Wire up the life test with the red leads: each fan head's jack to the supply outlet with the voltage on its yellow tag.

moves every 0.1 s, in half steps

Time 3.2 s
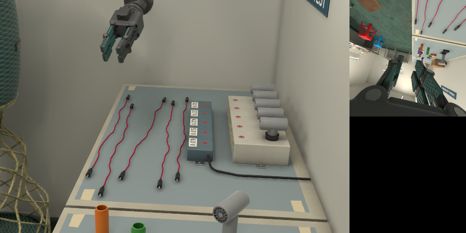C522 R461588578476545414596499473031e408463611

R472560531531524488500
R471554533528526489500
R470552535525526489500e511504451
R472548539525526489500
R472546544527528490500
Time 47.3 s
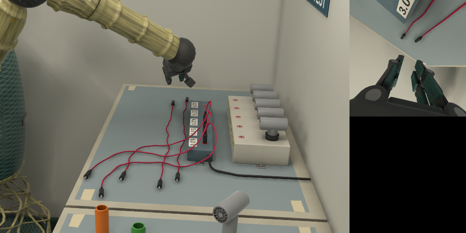C522 R502628659492553585404520479031e415541554

R493544530523524522500
R497552525525522521500
R498558516525522521500
R498554509521522518500
R498544503518520516500
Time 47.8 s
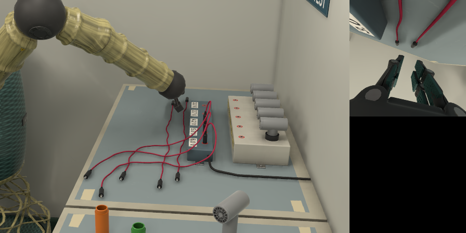C522 R501641664503533594400504501031e425557540

R500530500513514512500
R501518498
R499506502
hold
hold
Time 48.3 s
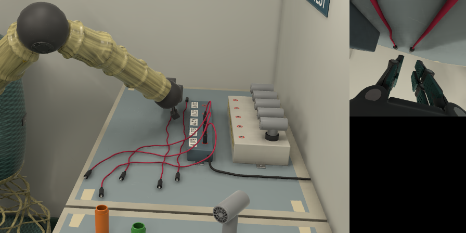C522 R501644664505529595400500506031e428564535

hold
hold
R502514504500498500500
R506526509500496500500
R505530506
R500526503
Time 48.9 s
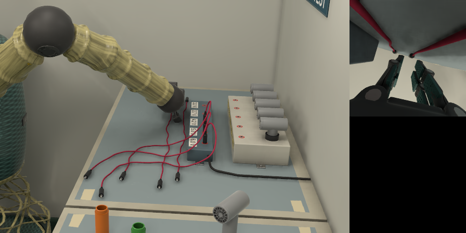C522 R502648665504530595400500504031e431566536

R499516502
R500510500
R500504500
hold
hold
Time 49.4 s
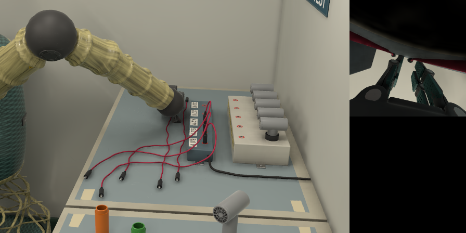C522 R502651665504529596400500504031e432568536

R500504500498500499490
R500504500498500499490
R500504500500500500470
hold
hold
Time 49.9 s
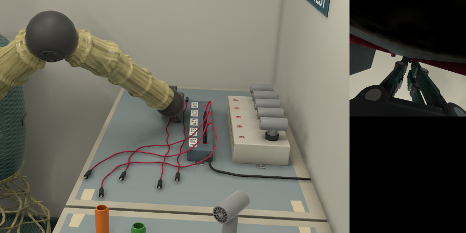C522 R502651665503528596400500504011e432569535

hold
hold
hold
R500492497492496494500
R499480494487488488500
R496464495480482483500
